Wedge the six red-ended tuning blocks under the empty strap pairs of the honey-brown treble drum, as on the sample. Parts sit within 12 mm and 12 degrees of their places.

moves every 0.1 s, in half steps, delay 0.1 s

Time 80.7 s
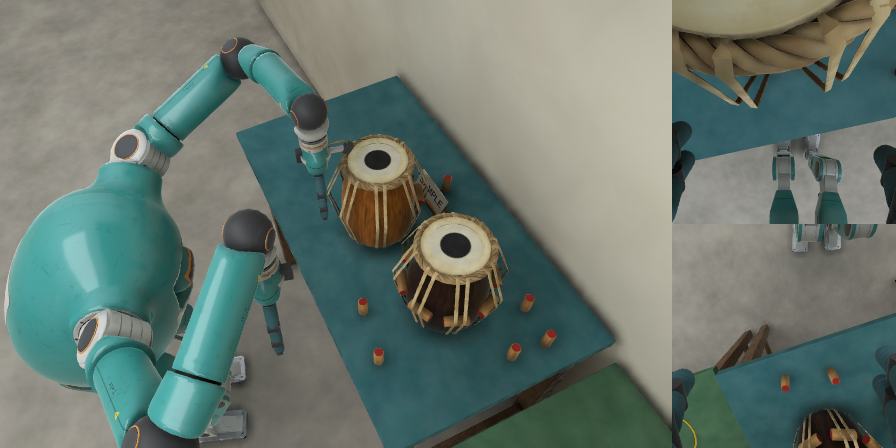C555 R460707350500600500486500599126t500425646i512574647m488574647e435672284 L475733439499600500514500401126t500575645i512426647m488426647e432685498

hold
R500494500e507504500 L500494500e503504501
R497478499e520508502 L499478498e507506500
R497462499501500497500e525502503 L497460499501500497500e508498498
R498450501e525490506 L498446501e505486497
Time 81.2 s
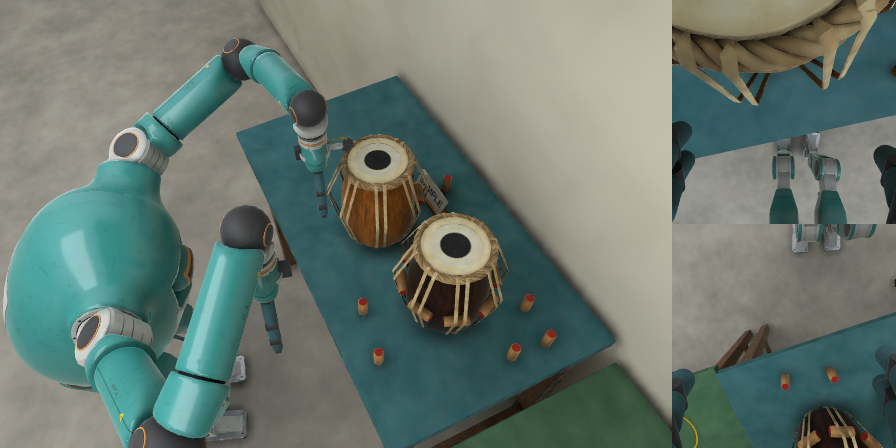C555 R460704350500600500486500599126t500425646i512574647m488574647e437673284 L474729439500600500514500401126t500575645i512426647m488426647e432686498

R498440501e521482511 L498440501e502476492
R498452501500500500500e512480509 L500452500e499474491
R500464500e509480506 L500464500e499476494
R499462498e506478506 L500462500e496472493
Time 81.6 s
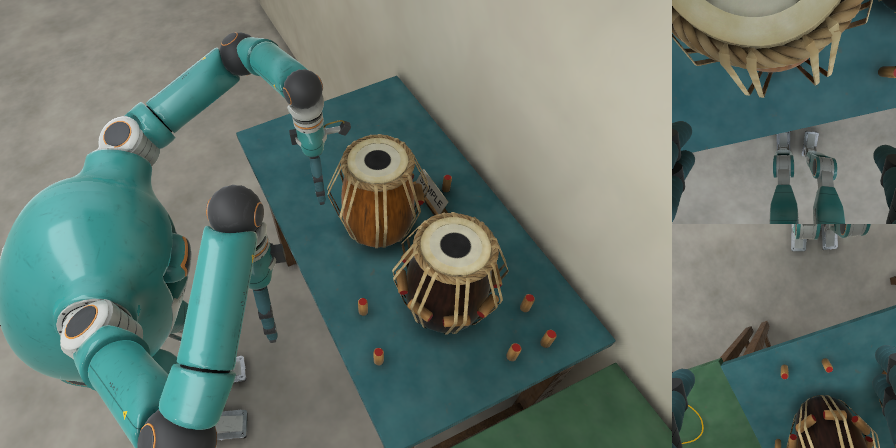C555 R460693350501600500486500599126t500425646i512574647m488574647e441669286 L474718439501600500514500401126t500575645i512426647m488426647e433681497

R500466500e503478505 L500466500e493472493
R501472502e500478504 L500476500e493478493
R504482502501500502500e494472501 L503484501499500503500e492480491
R506498501499500503500e494484499 L503500501e496496493
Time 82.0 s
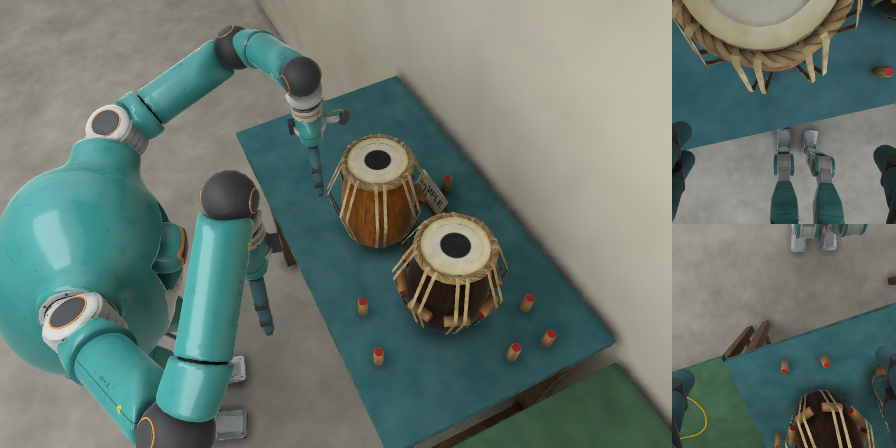C555 R460685350501600500486500599126t500425646i512574647m488574647e441664287 L474711439501600500514500401126t500575645i512426647m488426647e431676495

R504506500 L502510499
hold
R500496500
hold
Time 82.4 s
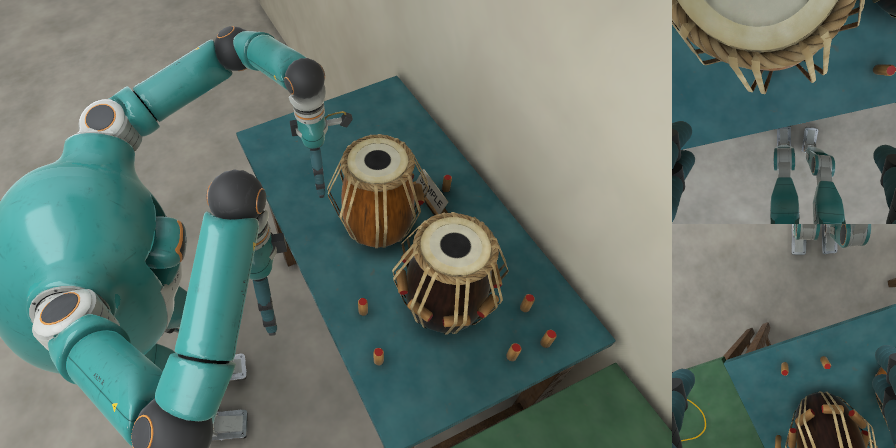C555 R461687350499600499486500599126t500425646i512574647m488574647e441663287 L475712439499600500514500401126t500575645i512426647m488426647e431676495

B501500499
B508498493
B521495481
L506500499 B535490468
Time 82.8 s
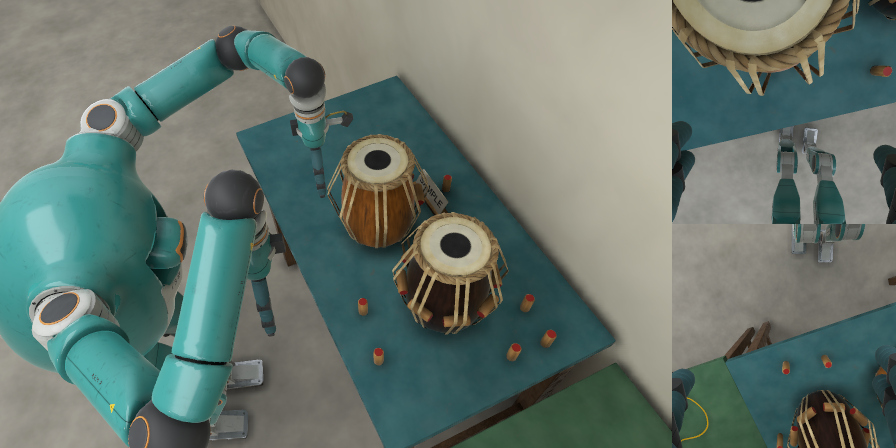C555 R461686348500600499487501599126t500425646i512574647m488574647e441663287 L476711437500600500513500401126t500575645i512426647m488426647e433675494

B547486457
B554484451
B557484448
B554485450
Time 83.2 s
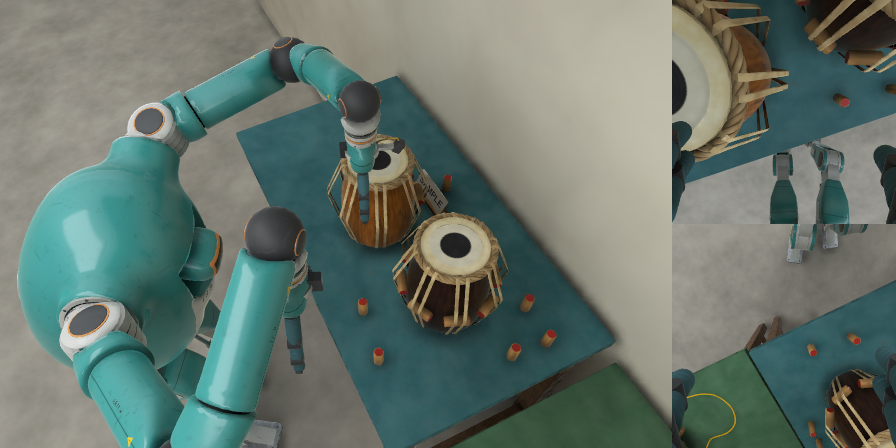C555 R477686332500600500501500600126t500425646i512574647m488574647e447663275 L504712418500600500500500400126t500575645i512426647m488426647e463675482

B547487456
B537489466
B524493479
hold
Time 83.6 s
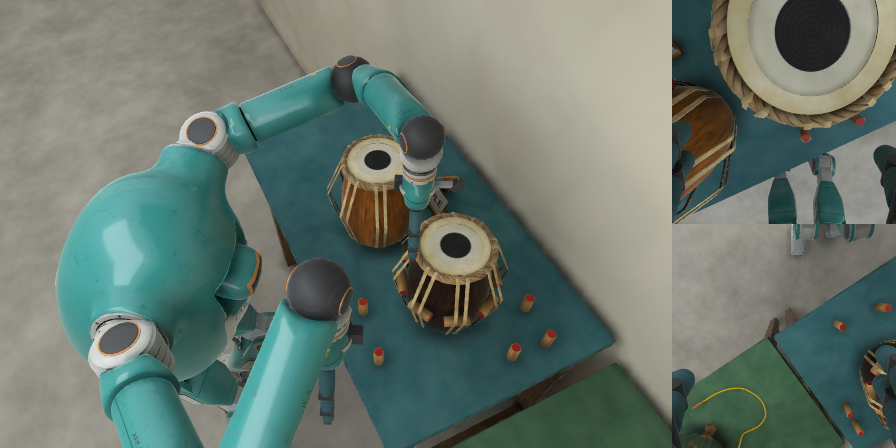C555 R489686314499600500513500599126t500425646i512574647m488574647e452663261 L526712397499600501488500401126t500575645i512426647m488426647e496675464

hold
hold
hold
hold
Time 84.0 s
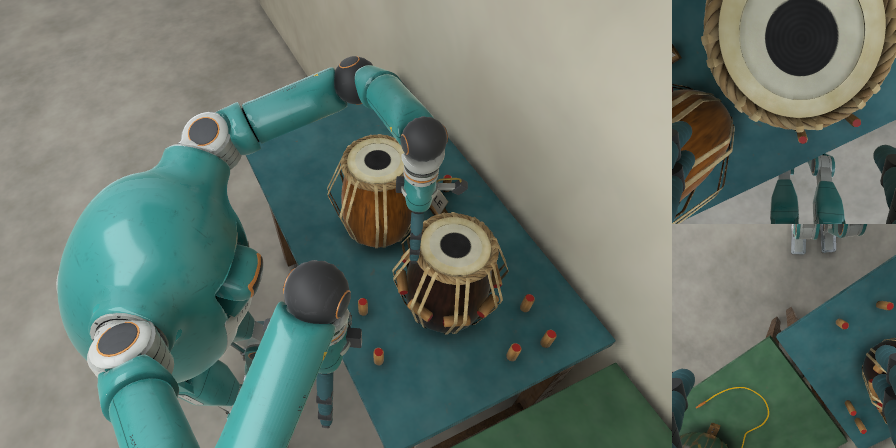C555 R488686315500600500513500599126t500425646i512574647m488574647e453662259 L525711397500600500487500401126t500575645i512426647m488426647e499675462

hold
hold
hold
hold
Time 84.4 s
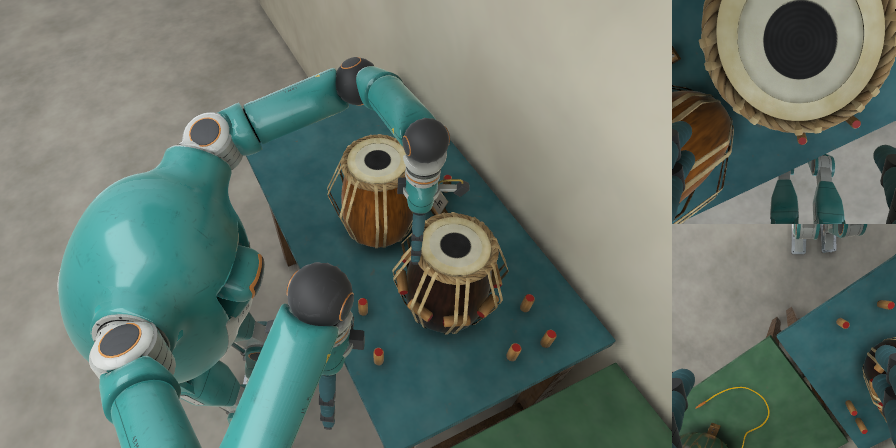C555 R489686314500600500513500599126t500425646i512574647m488574647e453663259 L526711396500600500487500401126t500575645i512426647m488426647e499675462

hold
hold
Le493478504
Le488460507
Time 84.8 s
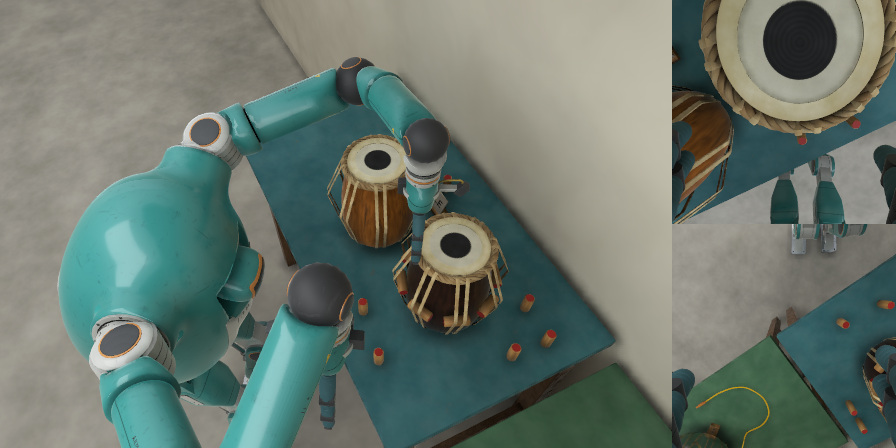C555 R489686314500600500513500599126t500425646i512574647m488574647e453663259 L526712396500600500487500401126t500575645i512426647m488426647e499675462

Le484450508
Le484456508
Le483454503
Le484458500
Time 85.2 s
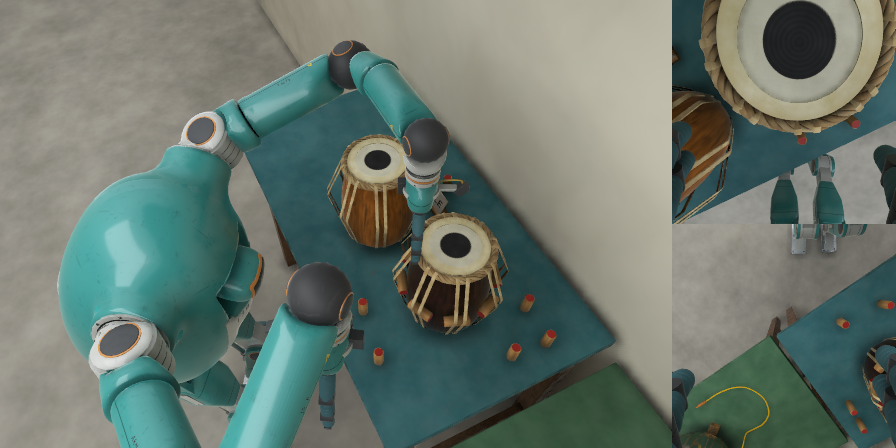C555 R489686314500600500513500599126t500425646i512574647m488574647e453662259 L526712396500600500487500401126t500575645i512426647m488426647e496666463

Le485460498
hold
L500502500
hold
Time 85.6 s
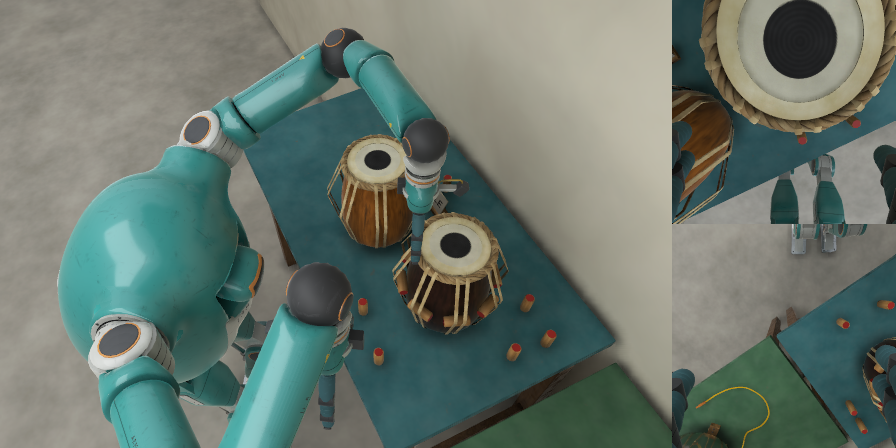C555 R489686314500600500513500599126t500425646i512574647m488574647e453662259 L526712396499600500487500401126t500575645i512426647m488426647e493659463

hold
hold
L507500515500498500500t500497500i500503500m500503500
L515500533502496499500t500488500i500512500m500512500
L526500557501490497500t500488500i500512500m500512500e486498534
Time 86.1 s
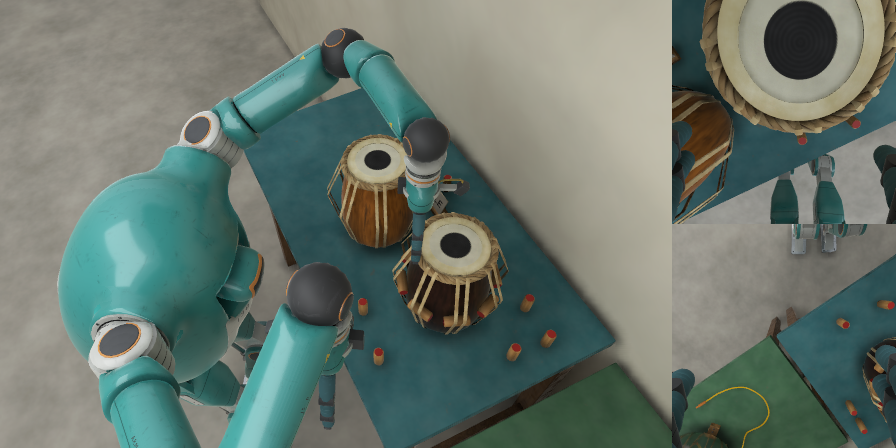C555 R489686314500600500513500599126t500425646i512574647m488574647e453662259 L526711397499600500488500401126t500575646i512427647m488427647e493659463

L534502578501488497500t500489500i500511500m500511500e481500545
L541502597502486496500t500493500i500511500m500511500e479504553
L547500607503482498500t500494500i500511500m500511500
L550502612503482498500t500495500i500511500m500511500
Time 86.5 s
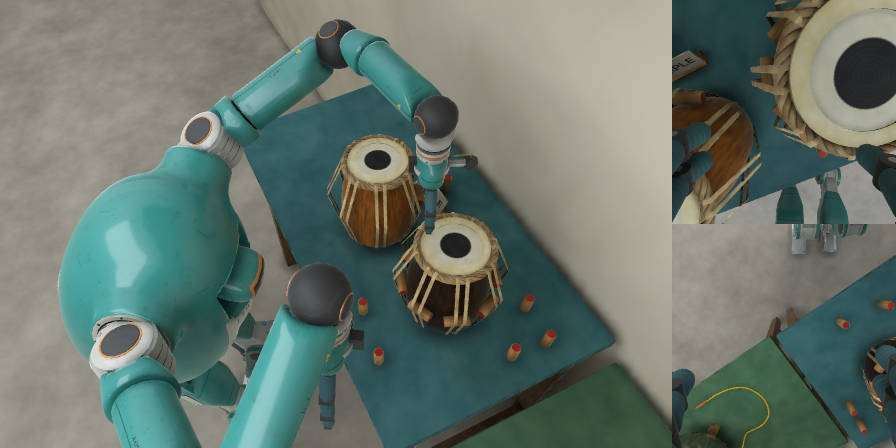C555 R489686314500600500513500599126t500425646i512574647m488574647e453662259 L535712416502600502498502400100t500560646i512443647m488443647e488660475

L548504613503482498500t500494500i500511500m500511500
L547508612502482496500t500493500i500511500m500511500
L547514607502482496500t500492500i500511500m500511500
L547528603504484495500t500491500i500511500m500511500
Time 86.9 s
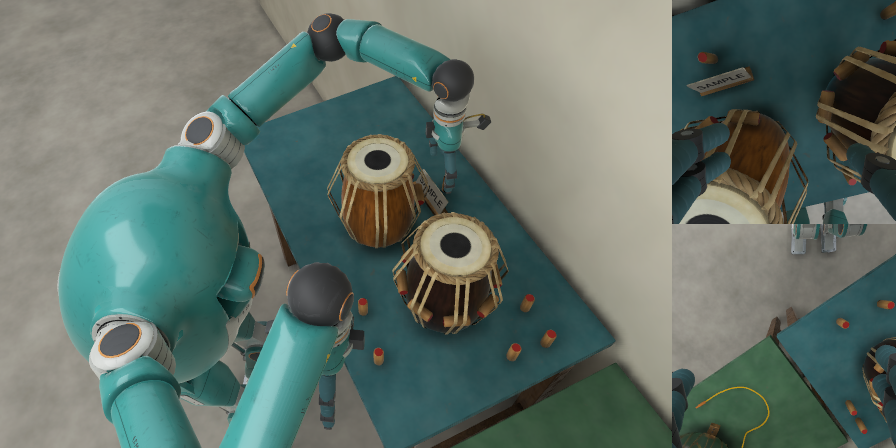C555 R489686314500600500513500599126t500425646i512574647m488574647e453663259 L544713437503600503510503401082t500554646i512454647m488454647e485662482

L544540599504484495500t500491500i500511500m500511500e493514519
L542554596503484498500t500491500i500505500m500505500
L541564590503486498500t500492500i500505500m500505500
L535578577502488496500t500490500
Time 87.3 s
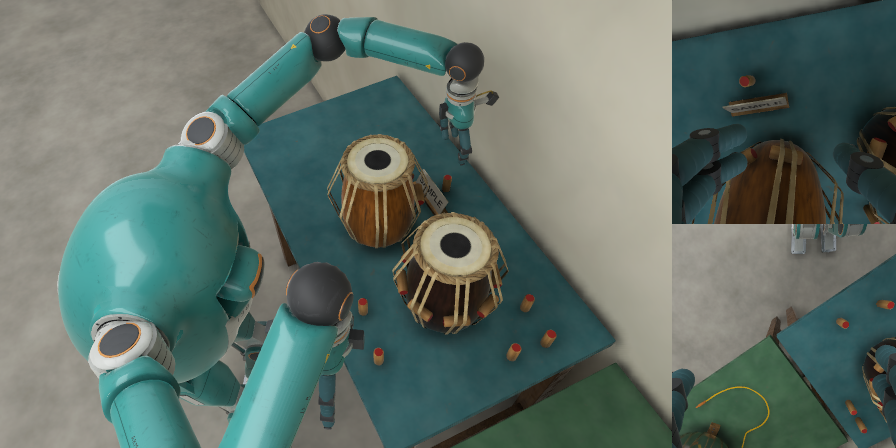C555 R489686314500600500513500599126t500425646i512574647m488574647e453662259 L554721459504600506522504403060t500544646i512466647m488466647e483666486

L530582564502490496500t500498499i500504499m500504499
L520594544t500489498i500511498m500511498
L511604526502496499500t500498500i500501500m500501500
L505604511t500489498i500506499m500506499
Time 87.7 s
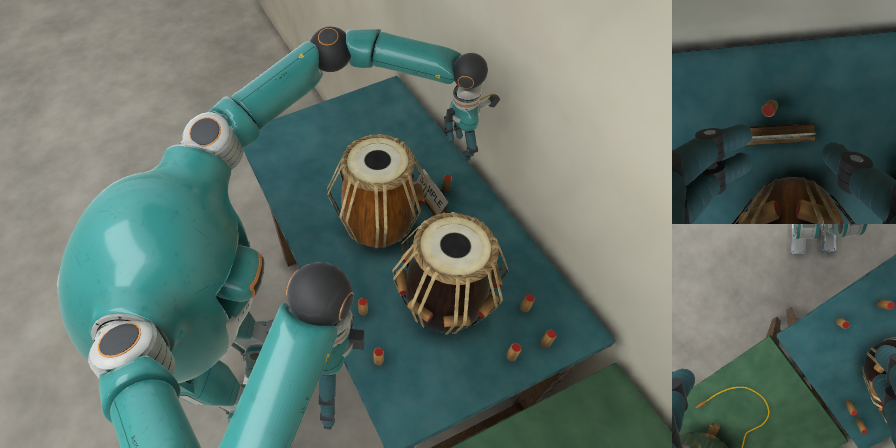C555 R489686314500600500513500599126t500425646i512574647m488574647e453662259 L560739473505600507529505404048t500536645i512471646m488471646e485675487

L502592503t500500501i500495501m500495501
L502570499
L500546500t500503501
L499522498i500498500m500498500
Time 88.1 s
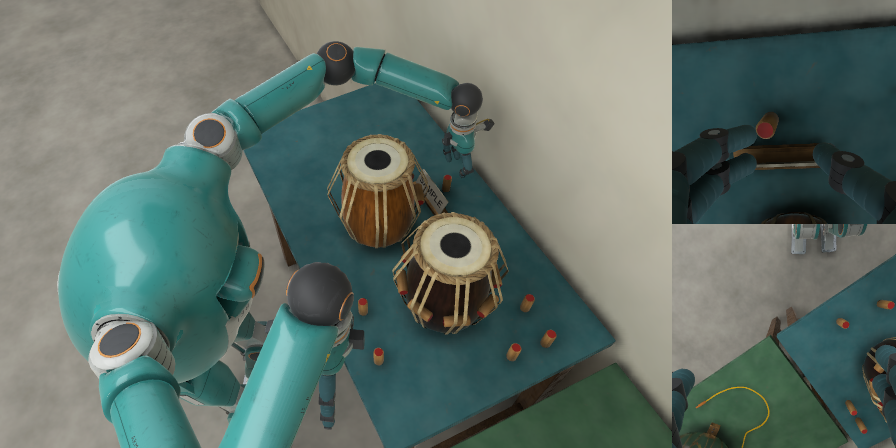C555 R489686314500600500513500599126t500425646i512574647m488574647e453662259 L561760474505600508530506405044t500531646i512470647m488470647e487685487

hold
L500500500
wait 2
L499506506
L496514512
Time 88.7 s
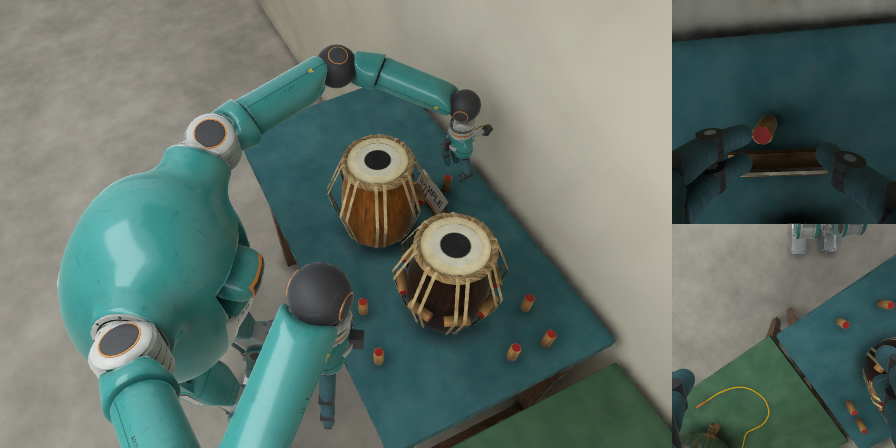C555 R489686314500600500513500599126t500425646i512574647m488574647e453662259 L561761474505600508530506405046t500532646i512469647m488469647e487685487

L493528519e494500506
L491536524e495508508
L494538520
L495538515
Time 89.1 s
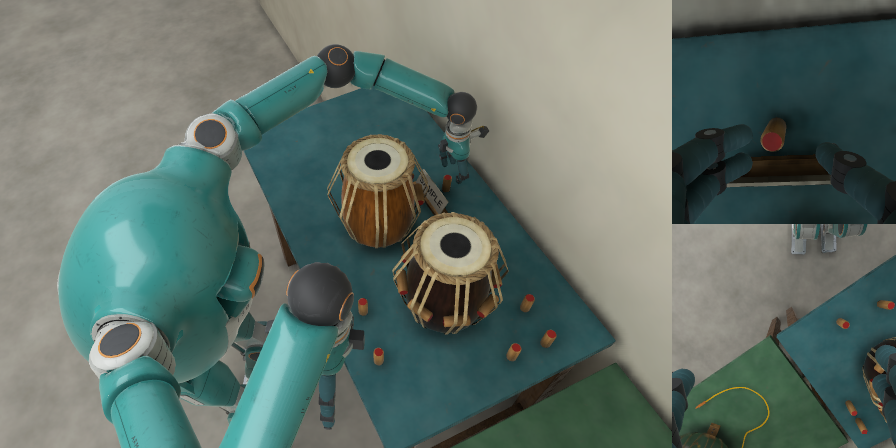C555 R489686314500600500513500599126t500425646i512574647m488574647e453663259 L559767478505600508530506405046t500532646i512469647m488469647e486686488

L499538506
L499534503
L501524502
L501516502
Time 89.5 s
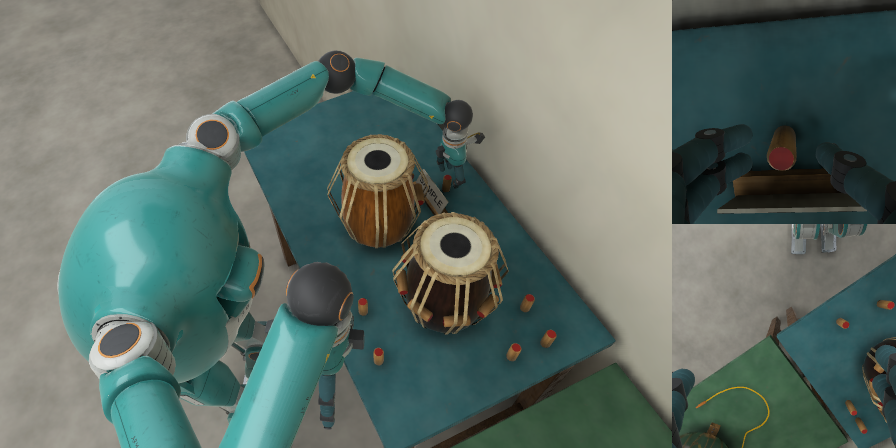C555 R489686314500600500513500599126t500425646i512574647m488574647e453663259 L558775480505600508530506405046t500532646i512469647m488469647e487690488

hold
hold
hold
L500502500t500491500i500508500m500508500
Lt500488500i500512500m500512500
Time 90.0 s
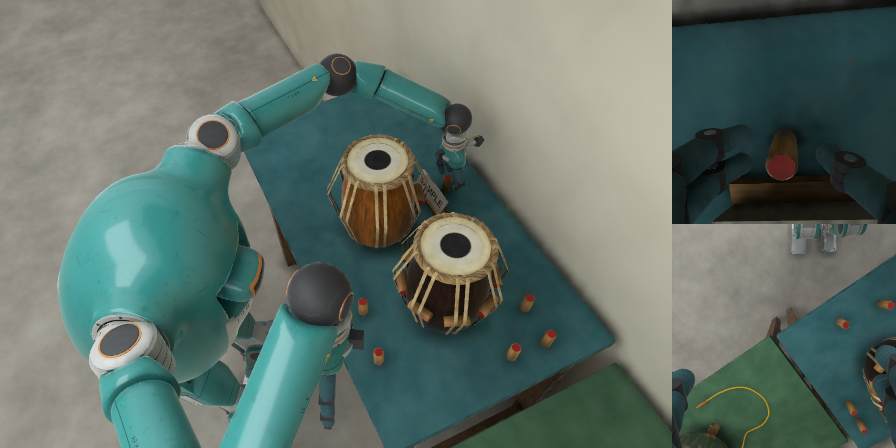C555 R489686314500600500513500599126t500425646i512574647m488574647e453662259 L559777480505600508530506405046t500532646i512469647m488469647e487691487

Lt500488500i500512500m500512500
Lt500492500i500508500m500508500
Lt500492497i500505498m500505498
Lt500497500i500503500m500503500
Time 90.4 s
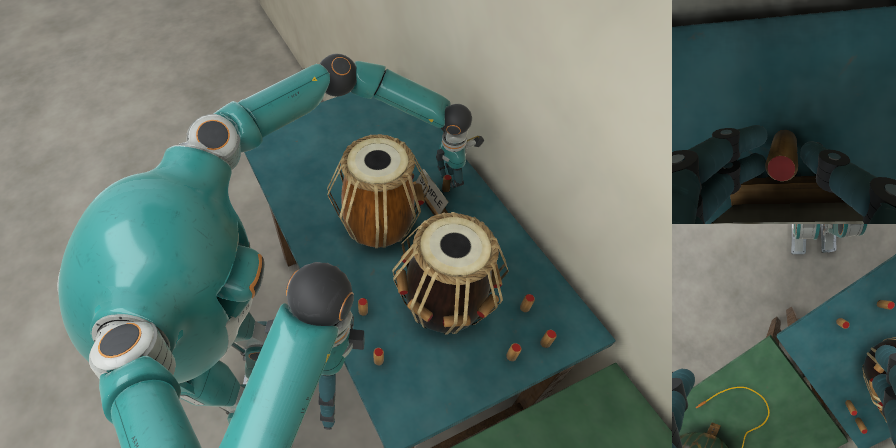C555 R489686314500600500513500599126t500425646i512574647m488574647e453663259 L559777480505600508530506405022t500520646i512481647m488481647e487692487

Lt500494498i500504499m500505499
Lt500486495i500511497m500513496
Lt500476489i500518493m500520492
Lt500478489m500520491
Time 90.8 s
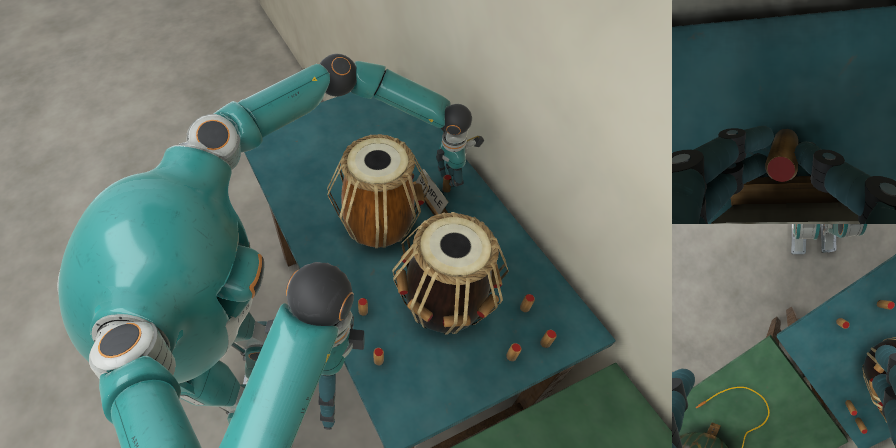C555 R489686314500600500513500599126t500425646i512574647m488574647e453663259 L559777480505600508530506405014t500516645i512486645m488482647e487692487

L500492500t500482491i500509496m500522491
L500480500t500488494i500501500m500520493
L500462500t500492497i500496502m500519494
L500446500t500494498i500495503m500517495
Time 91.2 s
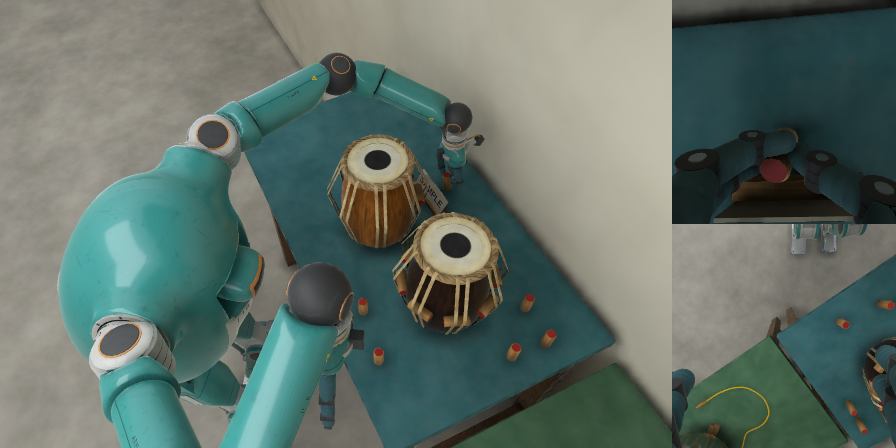C555 R489686314500600500513500599126t500425646i512574647m488574647e453663259 L559774480505600508530506405004t500511643i512499640m488479647e486689488

L500424500500504500500t500495499i500495503m500516495
L497408499500508500500t500495498i500495502m500514495
L497392499500520500500t500496498m500512496
L497382499500532500500t500497499i500495502m500511497
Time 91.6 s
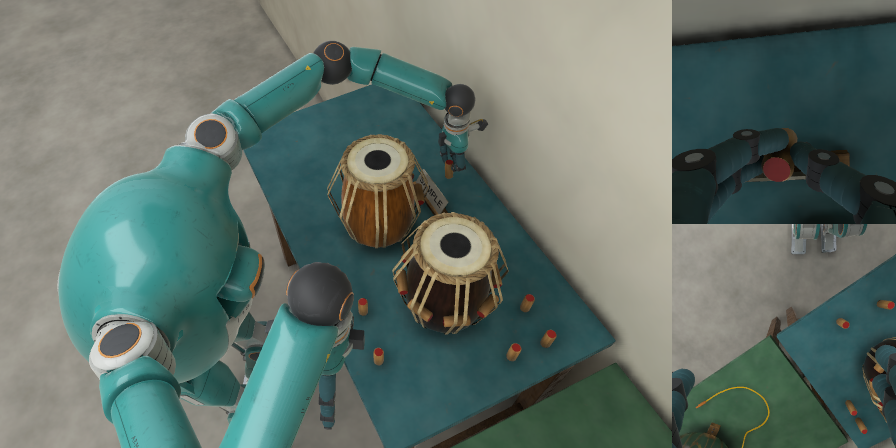C555 R489686314500600500513500599126t500425646i512574647m488574647e453662259 L559760480506600507528506404009t500513645i512494643m488480647e484683490

L494376499500542500500t500498499m500510497e483446506
L491376496501550502500t500496499m500511497
L487376494501554502500
L483382492501554502500t500494498
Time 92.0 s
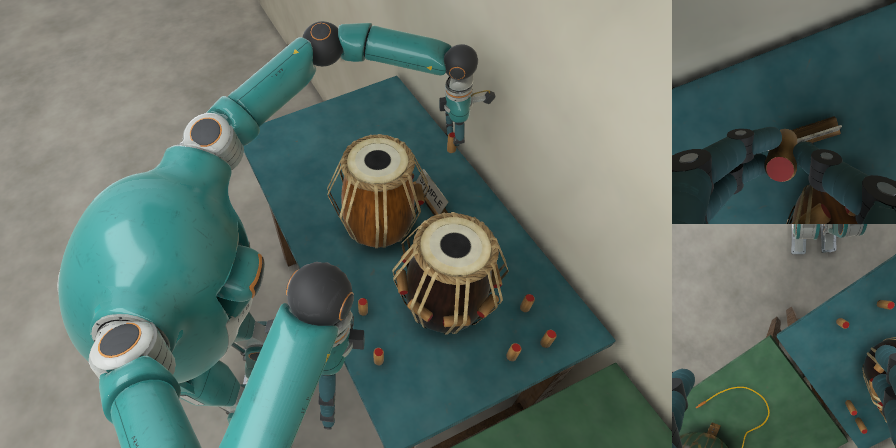C555 R489686314500600500513500599126t500425646i512574647m488574647e453662259 L557730479508600505493506400012t500515645i512490645m488482647e479671492

L480390491500550500500
L478406490500542500500t500495498m500508497
L480432491500530500500
L487456494501520502500i500499500
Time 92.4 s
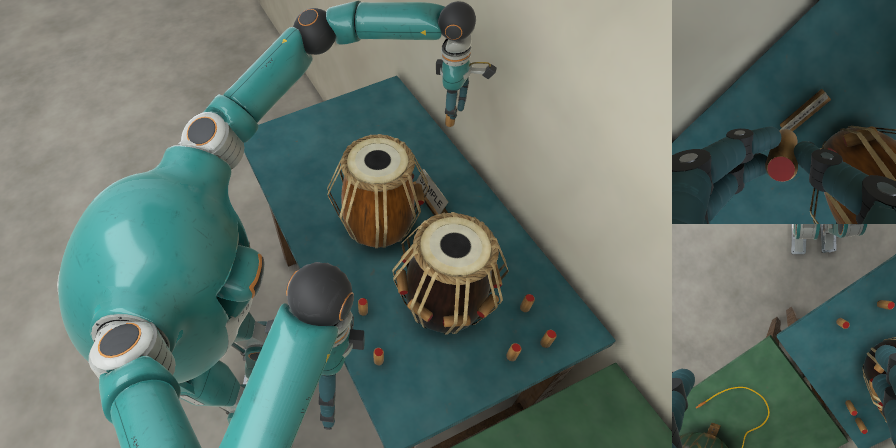C555 R489686314500600500513500599126t500425646i512574647m488574647e453662259 L553708477510599502460506409013t500516645i512490645m488482647e476665493

L493478497501510502500
Lm500509497
Lt500494498
Li500501500m500510497
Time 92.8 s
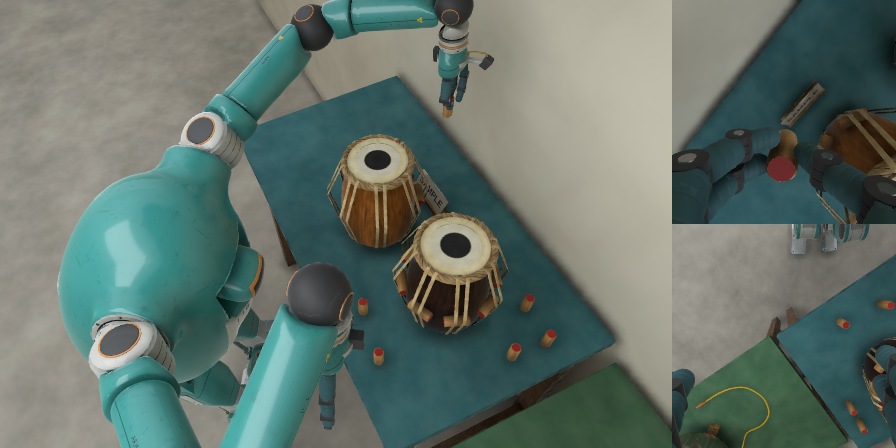C555 R489686314500600500513500599126t500425646i512574647m488574647e453662259 L552704477509600502454506411013t500516645i512489645m488482647e476664493

Lt500493498
B500498503
B499494508
Lt500495498m500509497 B499489514
Lt500496498i500499500m500508497 B499485520
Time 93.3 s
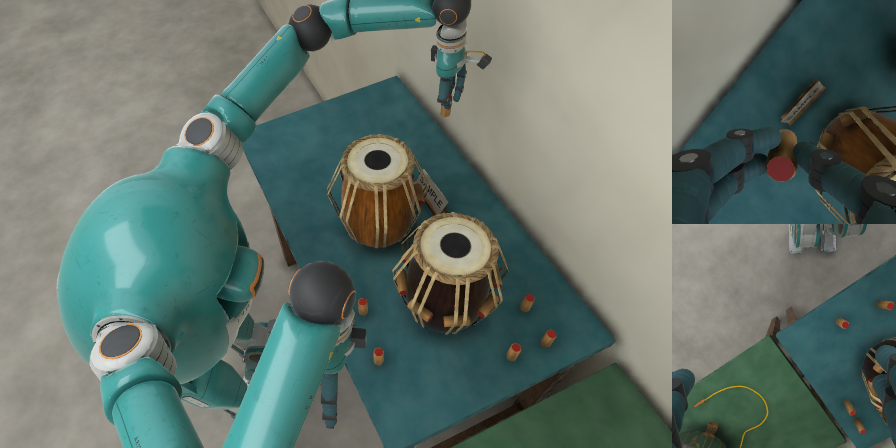C555 R490686314500600499511501599126t500425646i512574647m488574647e455662258 L549704478509600502456506410012t500515646i512490645m488482647e473664492

Lt500497499 B498481526
Li500498501m500507498 B498477530
Lt500495498i500499500m500508497 B498473535
Lt500494498i500501500m500509497 B498470539
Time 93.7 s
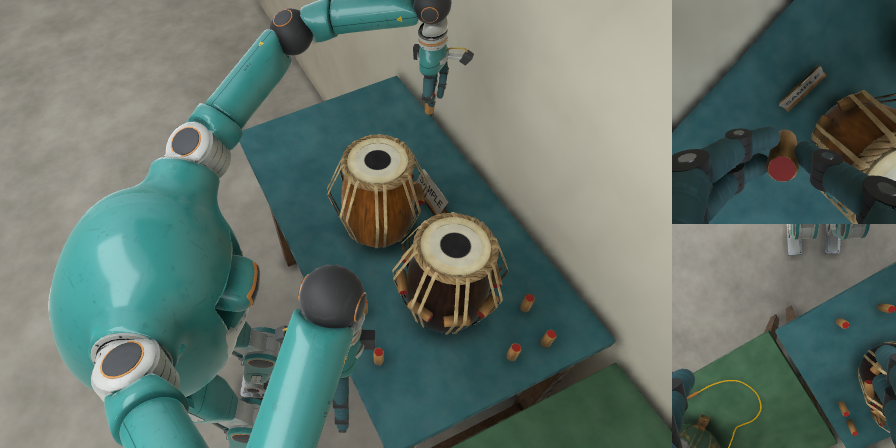C555 R493686313500600499503501600126t500425646i512574647m488574647e461662255 L540704481509600503463506407014t500516646i512489645m488482647e465664490

B498467543
Lt500494498 B498465545
B498464548
B497463550
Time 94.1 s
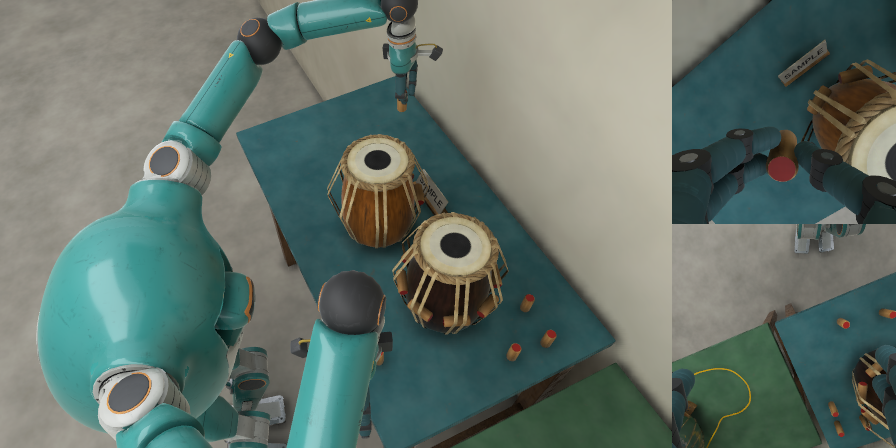C555 R499686311500600499490500600126t500425646i512574647m488574647e474662250 L523704484509600504475506403013t500516646i512490645m488482647e448664483

B497462551
B498462550
B498462550
Lt500495498i500499500m500508498 B498463549
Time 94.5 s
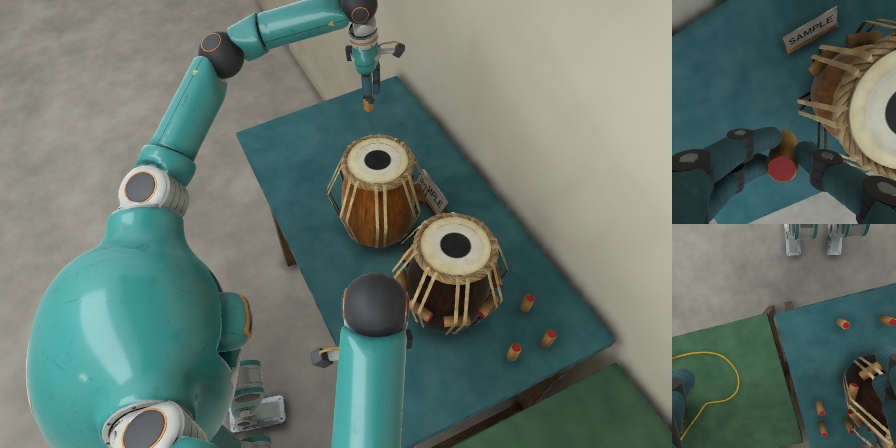C555 R506686310500600499474500596126t500425646i512574647m488574647e495662246 L501704485508600505492506401013t500516646i512490645m488482647e425664470

B498464547
L500500500 B498466544
B498469541
Lm500509497 B498472537
